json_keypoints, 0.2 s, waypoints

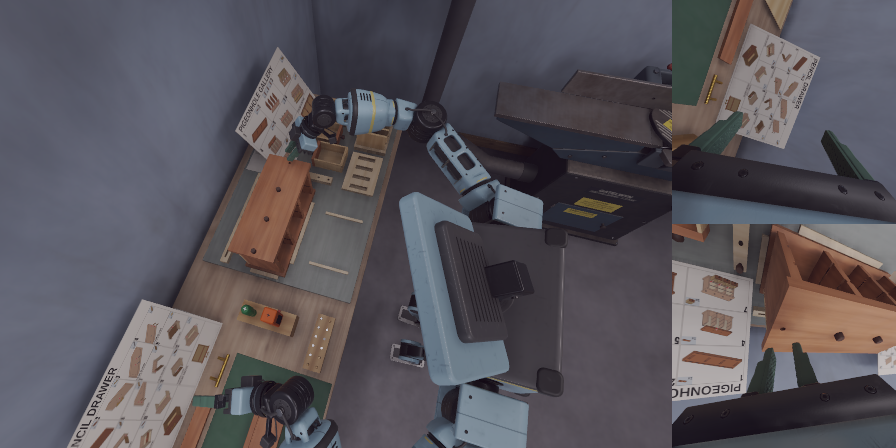R 692 -341 271, 53 31 -79, -50 87 0, 24. L 598 382 341, 84 28 -46, 44 15 89, 110. Base. Camera 338 213 1182, 13 -36 -92, -96 -28 -3
{"right": {"points": [627.8, -377.3, 366.0, 702.6, -359.7, 271.2, 680.4, -321.4, 271.2]}, "left": {"points": [496.6, 348.2, 396.8, 625.8, 391.8, 399.1, 569.2, 372.3, 283.9]}, "base": [0.0, 0.0, 0.000]}

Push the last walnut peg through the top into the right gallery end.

{"right": {"points": [628.1, -425.6, 358.9, 703.1, -408.2, 264.2, 681.0, -369.8, 264.1]}, "left": {"points": [496.6, 348.5, 397.4, 625.8, 392.1, 399.8, 569.3, 372.5, 284.5]}, "base": [-0.1, 0.0, 0.000]}
